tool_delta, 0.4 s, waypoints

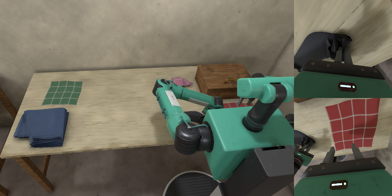R 687 999 884, 0 100 0, 100 0 8, 56. L 461 1150 840, -6 100 8, 67 10 -73, 8. Base. Camera 1169, 3 74 67, 100 -3 0

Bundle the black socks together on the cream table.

R500500500 L498459454476502468501 B500500500
